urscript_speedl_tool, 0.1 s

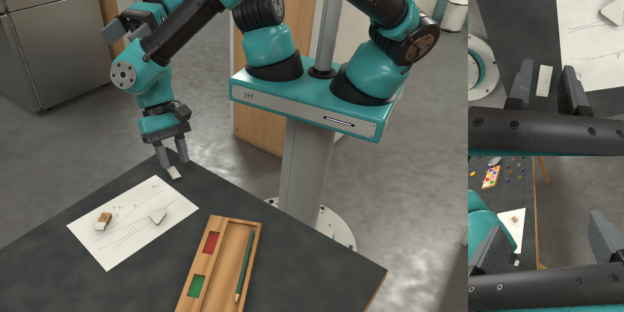R -245 302 808, -59 32 -74, -75 11 65, 94. L -128 500 630, 26 87 -43, -87 2 -49, 32. Camera 549, 0 61 79, 100 0 0

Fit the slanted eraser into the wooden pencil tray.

speedl(in_tool([0.000, 0.000, 0.000, 0.00, 0.00, 0.00]), a=5) # right
rq_move(0) # right
speedl(in_tool([-0.013, 0.012, 0.008, 0.00, 0.00, 0.00]), a=5) # left
rq_move(168) # left
